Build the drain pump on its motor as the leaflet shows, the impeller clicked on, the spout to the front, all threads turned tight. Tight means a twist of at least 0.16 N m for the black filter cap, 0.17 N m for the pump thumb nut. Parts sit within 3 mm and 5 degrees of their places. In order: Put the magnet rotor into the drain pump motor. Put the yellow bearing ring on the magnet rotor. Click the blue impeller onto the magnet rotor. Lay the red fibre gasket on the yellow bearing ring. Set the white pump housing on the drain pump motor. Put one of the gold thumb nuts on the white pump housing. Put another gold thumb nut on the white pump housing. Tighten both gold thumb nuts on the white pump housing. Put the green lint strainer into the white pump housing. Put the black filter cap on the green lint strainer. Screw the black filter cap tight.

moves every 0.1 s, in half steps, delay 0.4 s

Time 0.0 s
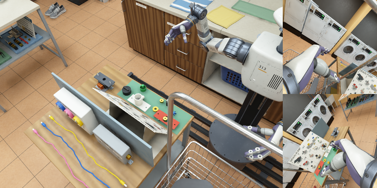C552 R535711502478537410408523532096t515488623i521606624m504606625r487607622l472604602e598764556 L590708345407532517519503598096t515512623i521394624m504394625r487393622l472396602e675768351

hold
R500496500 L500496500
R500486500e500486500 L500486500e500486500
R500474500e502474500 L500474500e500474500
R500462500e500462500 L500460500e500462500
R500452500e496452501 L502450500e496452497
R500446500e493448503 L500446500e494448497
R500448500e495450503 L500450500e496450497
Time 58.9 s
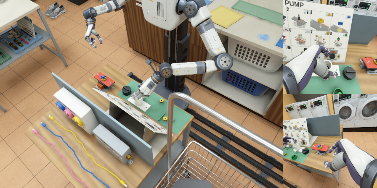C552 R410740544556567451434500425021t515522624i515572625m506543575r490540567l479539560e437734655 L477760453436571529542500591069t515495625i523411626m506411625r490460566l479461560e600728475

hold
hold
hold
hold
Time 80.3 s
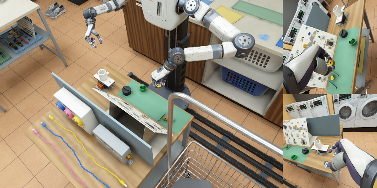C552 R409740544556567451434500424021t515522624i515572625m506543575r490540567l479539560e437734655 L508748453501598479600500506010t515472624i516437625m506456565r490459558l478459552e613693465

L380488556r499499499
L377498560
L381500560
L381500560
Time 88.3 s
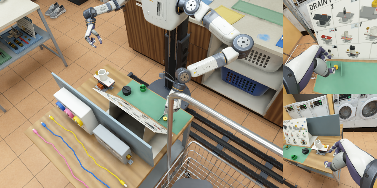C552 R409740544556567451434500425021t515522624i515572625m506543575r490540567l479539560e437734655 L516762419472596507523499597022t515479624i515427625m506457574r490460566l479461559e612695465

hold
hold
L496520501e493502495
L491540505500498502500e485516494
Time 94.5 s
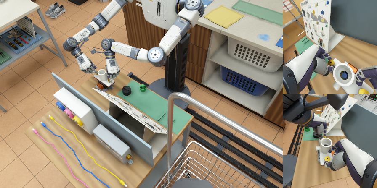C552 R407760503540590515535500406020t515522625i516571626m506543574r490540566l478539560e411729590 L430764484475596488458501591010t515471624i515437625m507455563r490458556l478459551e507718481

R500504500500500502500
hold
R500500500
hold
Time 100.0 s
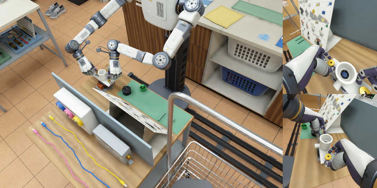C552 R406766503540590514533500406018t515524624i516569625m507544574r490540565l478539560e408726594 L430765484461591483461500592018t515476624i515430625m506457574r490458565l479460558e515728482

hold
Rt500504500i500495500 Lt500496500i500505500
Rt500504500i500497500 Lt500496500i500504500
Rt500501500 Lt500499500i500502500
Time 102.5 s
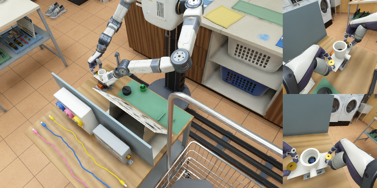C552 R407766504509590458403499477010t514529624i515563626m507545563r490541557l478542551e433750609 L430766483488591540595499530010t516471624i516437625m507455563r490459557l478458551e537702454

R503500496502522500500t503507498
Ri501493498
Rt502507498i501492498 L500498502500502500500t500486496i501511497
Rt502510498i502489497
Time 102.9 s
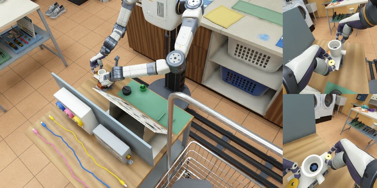C552 R407766505491590458402500521011t514528624i516563626m507545563r490543556l478542551e442755597 L429766483506591542599499487010t516472624i516438625m507455563r490457556l478458551e531709459

Rt502513497i502486496r500500499
R500500500500494500500t501509498i501490497 L500500500500496500500t500490498i501508498
R498500502500478500500t500502499i500497499r500500499e480494527 L502500500498478500500t500497499i500502499
R498500502500460500500t500498500i500501500r500500501 L502500500498460500500t500501500i500499500
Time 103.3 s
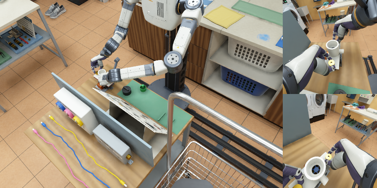C552 R407766504487590459405500530011t515528624i515563626m506545564r490543557l478542552e444755593 L429766483509591541597500478010t516472624i516438625m507455563r490457556l478458551e528711461

R496500501500448500500t500496500i500504500r500500501 L504500501500446500500t501503500i500497500
R496500501500440500500t500496500i500505500 L506500501500440500500t501504500i500496500e544492481
R496500499500438500500 L506502501500438500500
R494500499500436500500t500499500i500503500m500499503r500500502l500500501 L506502503502438500500t500501500i500497500m500500502r500501501l500501501e529514496
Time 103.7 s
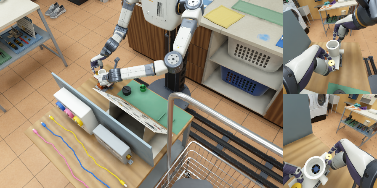C552 R407766504489591459403499524011t515528624i515563625m506545564r490543556l478542552e442755595 L429766483507591542599500483011t515472624i515437625m507456563r490457556l478458551e530710460

R494500499500434500500m500499506r500498503l501498505 L504500503502434500500m500501506r500501502l500500503
R494500497500432500500m500498507r500499503l500499504e438448547 L504500503500432500500i500498500r500502506l500501504
R496500497500430498500m500499506r500497504l500499502 L504500501500428500500m500500506r500501504l501503504
R494502497500420498500m500500505r500498504l501499503 L504502501500420500500t499500500m500500505r500503504l501502504
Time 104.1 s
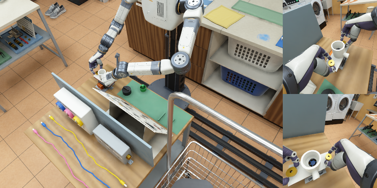C552 R407766504506591458401499484018t515524624i515568625m506545564r490543557l478542552e434751607 L430766483491591540597500523017t516476624i515433625m507456563r490457556l478458551e538708456

R495502495500412500500m500500502 L504500503500410500500m500500505r500502503l501501504
R493500495500408500500m500501502r500500502l501499503 L501500504498404500500r500501503e441552555
R493500493500406500500r500500502 L501500506498404500500
R493498493500406498500l500500501 L501502506498404500500r500500502l500500501
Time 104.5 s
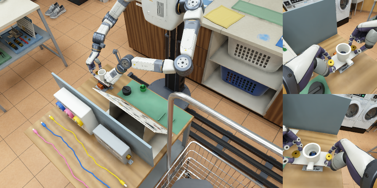C552 R407766504525591466420500440017t515524624i515570626m506543571r490541561l478540556e422741616 L430766484473591533577499564018t516476624i515431625m507457569r490459561l478460555e542716459

R500498490500398498500m500500501r500501501l500500501 L501502508500396498500r500499502e401530590
R504498490498398500500r500501501 L498502510500398498500e400516594
R503496492498432500500 L499502508498434498500e433504564
Lm500500501
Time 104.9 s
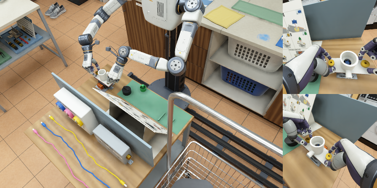C552 R406767504539591488471500404018t515524624i515570626m506544573r490540565l479539559e410730613 L430765484458590510523500597018t515476624i515430625m507457573r491461564l479461559e532727469

hold
L504500503500500498500
hold
hold
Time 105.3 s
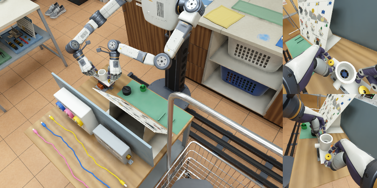C552 R406766503540591514533500406018t515524624i515570626m506543574r490540566l479539560e407725593 L430765484460590483461500592018t515476624i515430625m507457574r491460566l479461559e515732486

hold
L498500500
R500502500
L498500500
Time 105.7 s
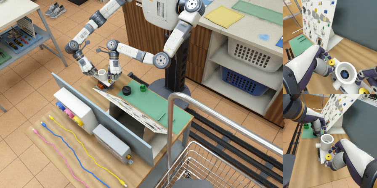C552 R407766503539591515534500406018t515524624i515570626m506543574r490540566l479539560e407725593 L431765484462591482459500591018t515476624i515430625m507457574r491460566l479461559e515732486

hold
hold
hold
Ri500498500 Lt500499500
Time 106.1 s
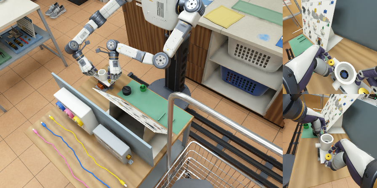C552 R406766503539591514534500406018t515524624i515570626m506543574r490540566l479539560e407725593 L430766484462591482459500591018t515476624i515430625m507457574r491460566l479461559e514731486

Rt500504500i500495500 Lt500495500i500504500
Ri500495500
Rt500504500i500494500 Lt500496500
Rt500499500i500498500 Lt500496500i500504500
Rt500503499i500496498m500500499r500500499l500500499 Lt500499500i500501500
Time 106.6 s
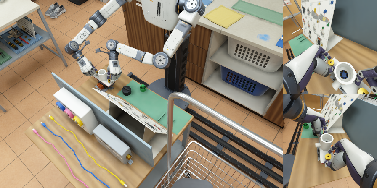C552 R406766503539591514534500406017t515524624i515569626m506543574r490540566l479539560e407725593 L430766484462591483459500591017t515476624i515430625m507457574r491460566l479461559e514731486

Rt501509498i501491497m500500497r500500497l500500498 Lt501494499i501506499m500500499r499500499l500500499
Rt501514497i502487496l501500497 Lt501489497i502511497m500500497r500500497l501500497
Rt501513497m500500497r500500497 Lt501487496i502513496
R500500502500530500500t501513497i502488497m500500497r500500497l501501497 L501500496500528500500t501486496i501514496m500500497r500500497
R499500506500574500500m500500497r500500497 L501500492502574500500m500500497r500500497l501500497
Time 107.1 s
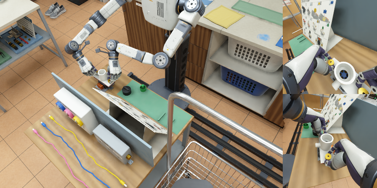C552 R406766503539591514534500406012t515527624i515564625m506544574r490540566l479539559e407725593 L430766484462591483459500591011t515471625i515434625m507457574r491460566l479461559e514731486

R500500510500602500500t501514496m500500497r500500497l500500498e527542614 L503500492502604500500m500500497e598478404
R502500510498606500500i501488496m500500497r500500497l500500498e539548599 L501500492500606502500m500500497r500500497e598464406
R503502509498600500500e543544574 L499500492500600502500i502513496m500500497r500500497l500500498e585458422
R503502507498596500500t503512497m500500497r500501497l500501498e545544546 L497500493500598500500e573452435
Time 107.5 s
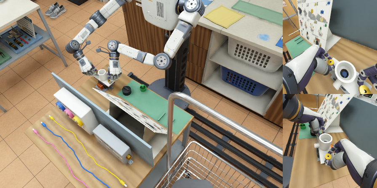C552 R406766503541591509521501402010t515528624i516562625m506544570r490540562l479540556e408725595 L430766484460591488472500596008t515469624i515435625m507457571r490460563l479461557e516731485

R505502507500596500500 L497502495502598498500m500500497r499499498l500499498
R505500505500592500500i502486496m500500497l500501498 L497500495502594500500
R503500505498580500500i502487496m500501498r499501499 L497500495502580502500e514436462
R504500503498568500500 L496500497502568502500m500499498r500499499l500499499
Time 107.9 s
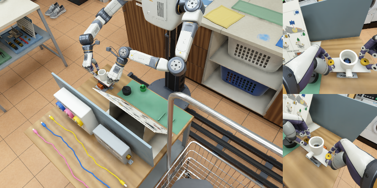C552 R406766504537591480451500413009t514529624i515563625m506544567r491540559l479540553e414734615 L430766484462591518542500591009t516470624i515436625m507456567r491460559l479461554e534726467

R504500503500564500500 L496500499502562500500
R504500503502564500500t503512497r500502499l500501500 L496500497500560500500
R506500501502564500500 L496500497500560500500r500499499l500499499
R506500501502562500500 L496500499500560500500
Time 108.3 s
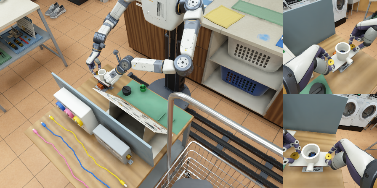C552 R407766504519590461410500456010t514529624i515563625m506544563r490541557l478541551e426745615 L430766484479591536587500550008t516469624i515435625m507456565r490460558l479460552e542714457

R506500499500560500500e543516434 L496500501500562500500
R504500499500554500500 L496500501500558500500t499487496r499499499e454536535
R502500500502534500500 L498498502502536500500
L500500502
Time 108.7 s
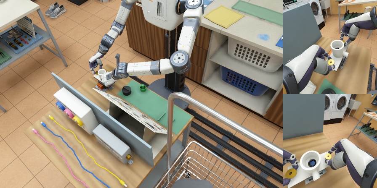C552 R407766505500590457400500499010t515529624i516563625m506545563r490543556l478542551e437753605 L430766483497591542600499509009t516470624i515436625m507455563r490458557l478459551e537706455

hold
hold
hold
hold
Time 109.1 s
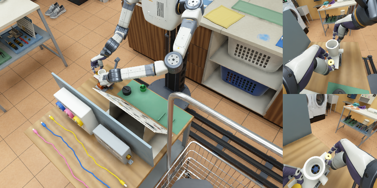C552 R407766505487590459405500530010t514529624i516563625m506545563r490543556l478542551e445755594 L430766484510590542597500478009t515470624i515436625m507455563r490458556l478458551e529712461

hold
L502498500
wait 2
R498498500500482500500t502509498i501491498 L502500500500482500500t501491498i502509498
R496500501500460500500t500503499i500497499 L504500501498460500500t500497499i500503499
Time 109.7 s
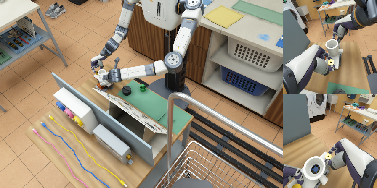C552 R407766505487591460404500530010t515529624i516563625m506545563r490543556l478542551e445755593 L430766484510590542597500478009t515470624i515436625m507455563r489458556l478458551e529712461

R496500501500444500500t500499500i500501500 L506500501498444500500t500501500i500499500
R496498499500436500500t499497500i500504500 L506500501500438500500t500504500i499497500e549498481
R494498499500432500500t499496500i500504500 L506500503502434500500t501504500i500497500e547528497
R494500499500430500500 L506500503500432500500e539548512
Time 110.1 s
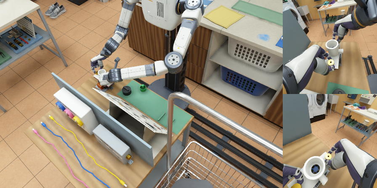C552 R407766504489591459403500526010t515529624i515563625m506545563r490543556l478542551e444755594 L430766484508590542598499482009t515470624i515435625m507455563r489458556l478458551e530712460

R496500497498428500500i500503500m500499503r500499502l500499501 L504500501500426500500
R496500497498426500500m500499506r500496504l501498505 L502500500500424502500t500501500
R494500497500420500500r500499505l500499503 L502500502500420500500
R493500495500412498500m500500506r500499503l501499505 L501500504498412500500
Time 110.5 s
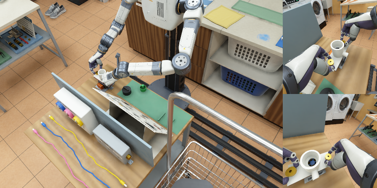C552 R407766504507591459401500483015t515525624i515566625m506545563r490543556l478542551e435752607 L430766484491591541597499523014t514473624i515431625m507455563r489458556l478458551e540713457

R493500493500406498500m500500505r500501505l501499504 L501500504498406500500e451554557
R493498493500404500500m500500505l501499504 L501500506500402500500t500502500i500501500m500501504r500502502l500501501
R495498491500404500500m500500502 L501500506500402500500m500501507r500502506l501502505e417528566
R499498492500398500500m500500501r500500502 L501502506498396498500i500499500m499501507r500501505l500502504
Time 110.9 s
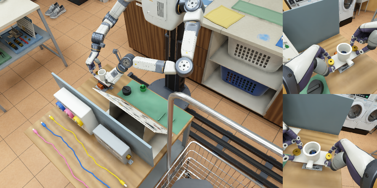C552 R407767504526591468424500435018t515524624i515569625m507544568r490540559l478540555e422741617 L431766484471591531572499569016t515474624i515430625m507455563r489458556l478458551e543724463

R502498490498392498500l500500501 L499502506498392498500i500499500m499500506r500500503l501502504e391506588
R503496492498418498500m500500501r500499501 L499502508500418498500m500500502r500500502l501501505
R503496494498460500500r500499501 L499500506498460498500m500500502e455490531
R502498500 L502500502m500500502r500500502
